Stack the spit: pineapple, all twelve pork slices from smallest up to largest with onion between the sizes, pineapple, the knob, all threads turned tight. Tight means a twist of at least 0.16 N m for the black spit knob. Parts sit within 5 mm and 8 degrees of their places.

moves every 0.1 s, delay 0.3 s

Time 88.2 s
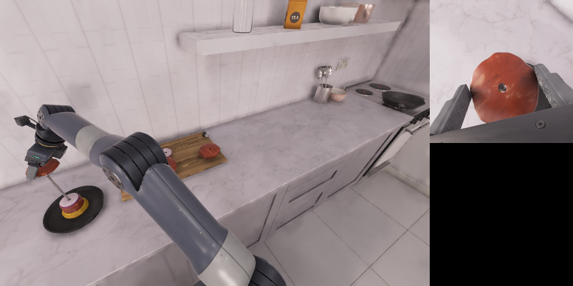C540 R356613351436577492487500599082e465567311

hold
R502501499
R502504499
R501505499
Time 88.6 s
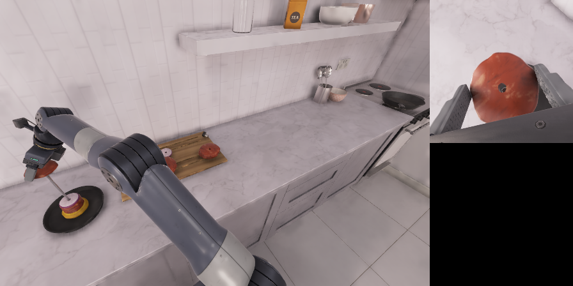C540 R355614351436577492488500599082e464567311

R501507499
R502513499
R502520499
R502531500
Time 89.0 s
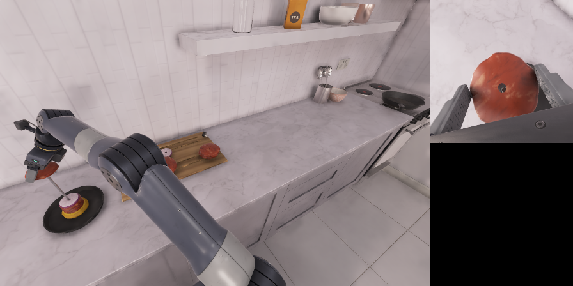C540 R355616351436577492487500599082e464567311

R502540500
R503545500
R502544499
R502541499
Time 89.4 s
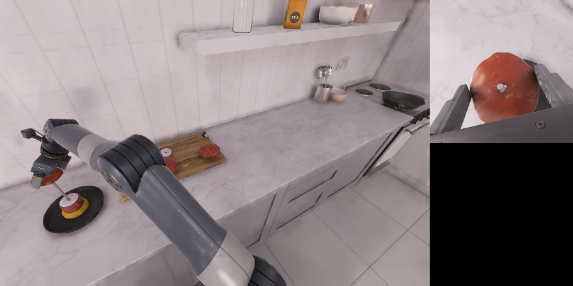C540 R355625351436576492487500599082e463568312

R502536499
R503528499
R502521500
R502515500
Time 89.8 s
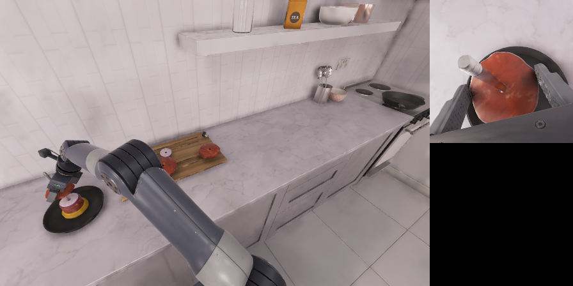C540 R355645351436576492487500599082e461573314

R501510499500500500523
R501503499
hold
hold
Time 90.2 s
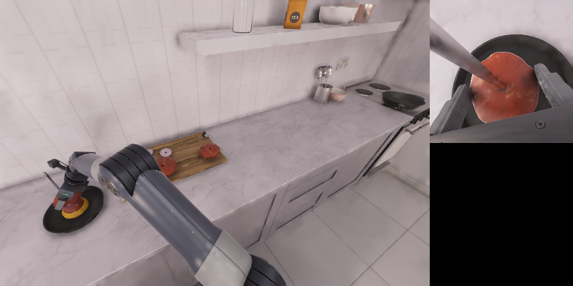C540 R355656351436577492487500599082e458577315

hold
hold
hold
hold
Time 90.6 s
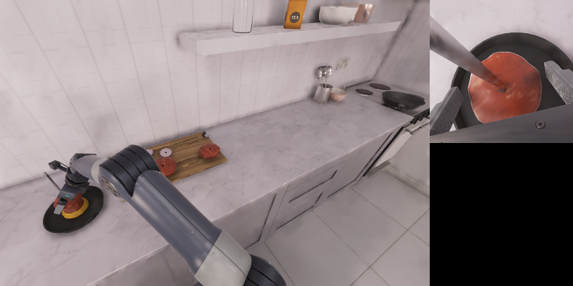C540 R355657351436577492487500599105e458577315

R504493500
R507487501
R512479501
R515474502500500500503
R521470506
R528471512
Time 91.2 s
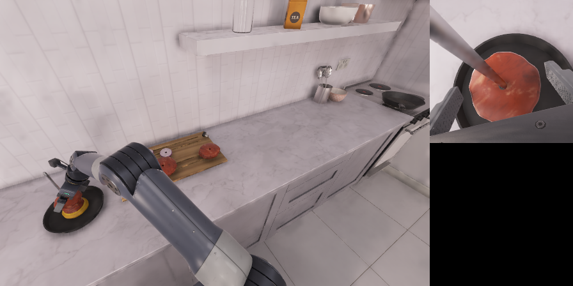C540 R357653351436577492487500599105e459576315

R537479523
R545489533
R548499539
R547507540
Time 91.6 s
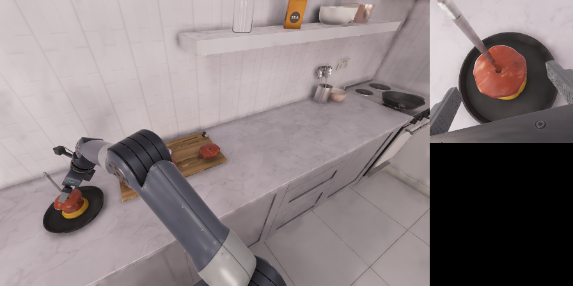C540 R367642355436576492487500599108e467566314

R545515540
R542520539
R536525535
R527527528
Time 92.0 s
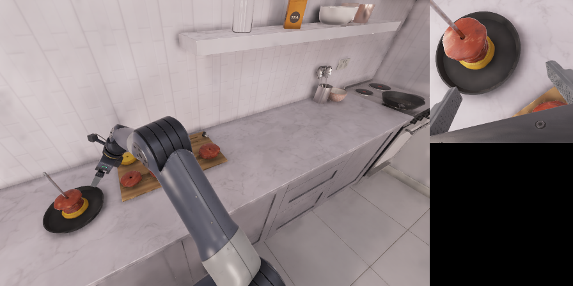C540 R387643372436577492487500599108e477563321

R516526517
R506521508
R501512502
R501503500
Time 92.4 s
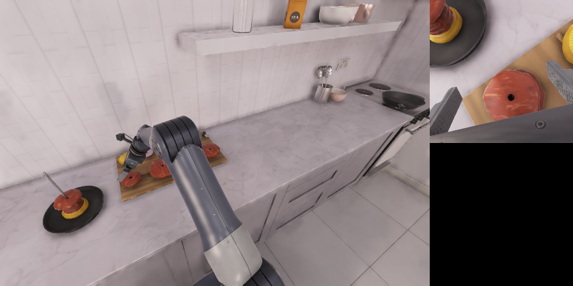C540 R400654387436577492487500599108e481568331

hold
hold
R503506496
R504513494
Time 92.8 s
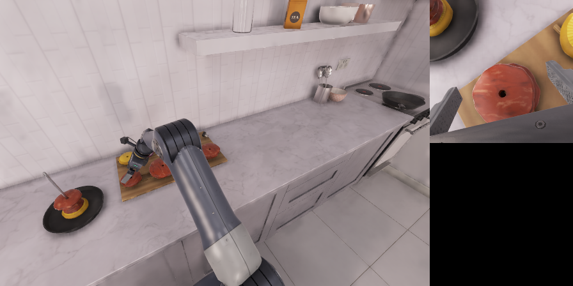C540 R401659388436577492487500599108e481572334

R503515495
R502514497
R501511499
R501508499
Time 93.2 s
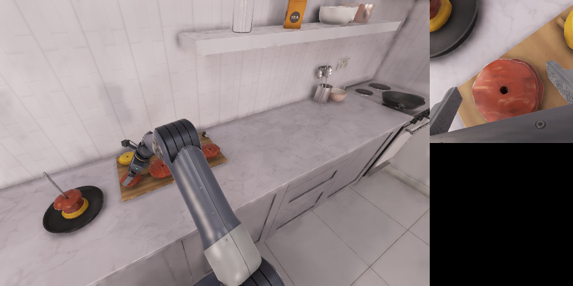C540 R402663386436577492487500599108e481572334

R501504499
R501501500
R501500500
R501500500500500500474
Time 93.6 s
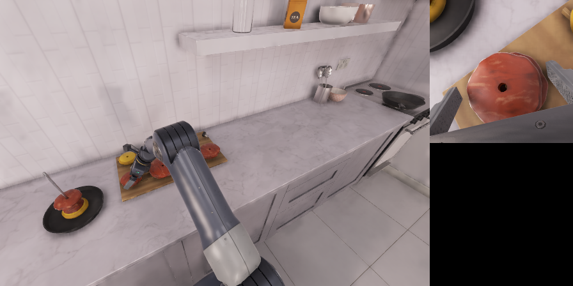C540 R402667386436577492487500599108e480574335

R501499499
hold
hold
hold
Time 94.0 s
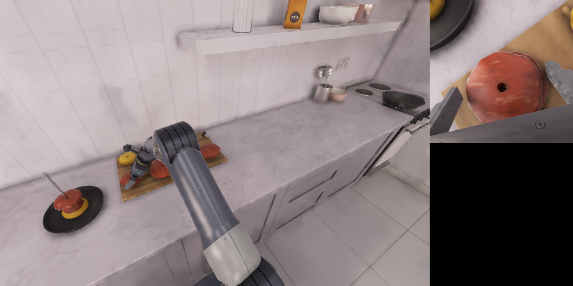C540 R402668386436577492487500599102e480575335

hold
R502499500500500500496
hold
hold
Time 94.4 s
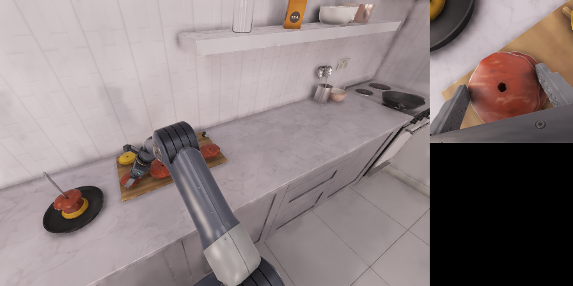C540 R402668386436577492487500599083e480575335

hold
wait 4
R501496499
R501493499
R501486499
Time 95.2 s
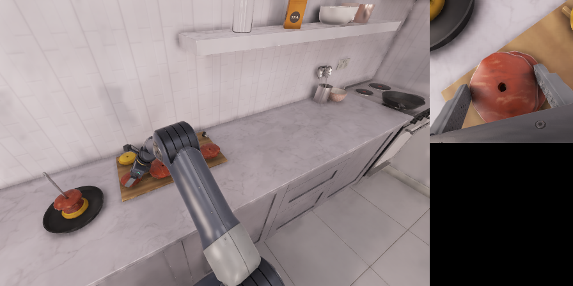C540 R402668386437577492487500599081e480575335

R501481500
R501481500
R501486500
R501492500
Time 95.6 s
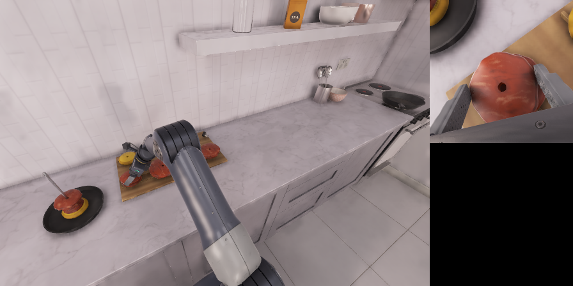C540 R402664386437577492487500599081e480573334

hold
R501499499
hold
hold
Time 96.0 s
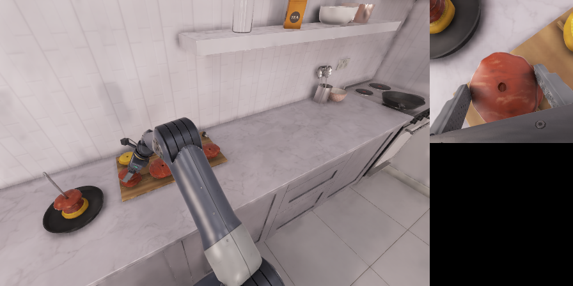C540 R402659386437577492487500599081e481570333

hold
R500487499
R497474497
R492461493
R487453489
R481448485
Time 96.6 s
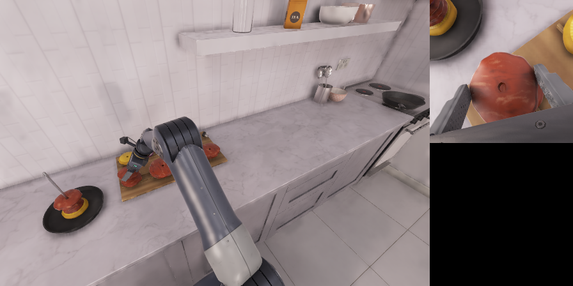C540 R402656386437577492487500599081e482570332

R477447482
R473451479
R470455476
R466459473
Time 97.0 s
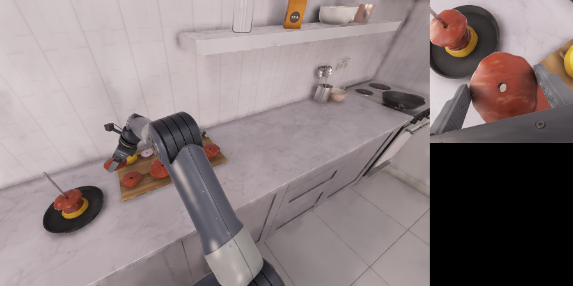C540 R394635381437577492487500599081e482562326

R462463470
R460473468
R457480467
R461492469
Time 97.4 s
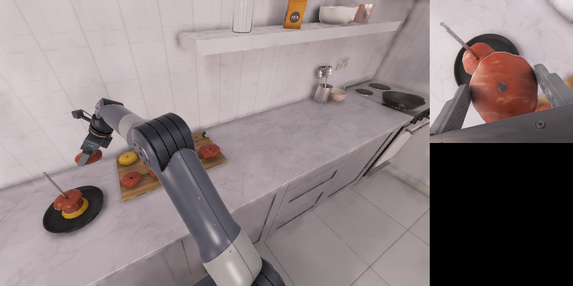C540 R380617370437577492487500599081e479559318

R466502473
R475507480
R485508487
R494504493
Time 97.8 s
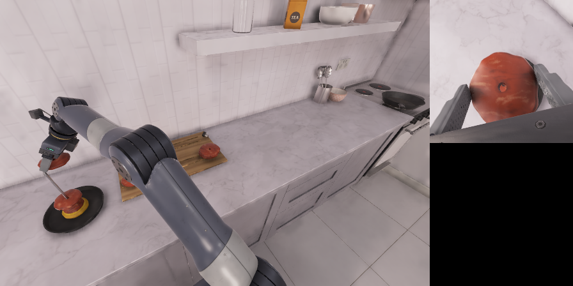C540 R362611356437577492487500599081e470563313

hold
R501499500
hold
hold
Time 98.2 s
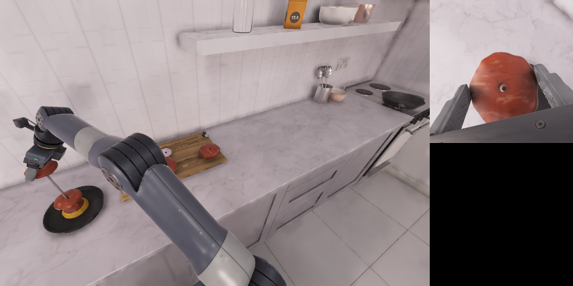C540 R356614351437577492487500599081e465567311

hold
R502501499
R502504498
R501505498
R501507499
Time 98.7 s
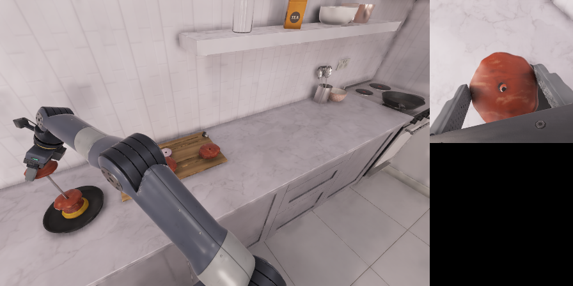C540 R356614351436577492487500599081e465567311

R502513499
R502519499
R502528499
R502537500
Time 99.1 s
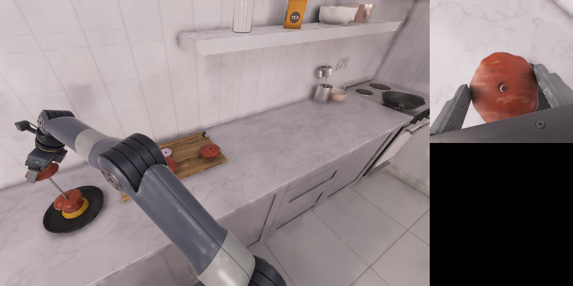C540 R355617351436577492487500599081e464567311

R502541500
R502542500
R502537499
R502531499
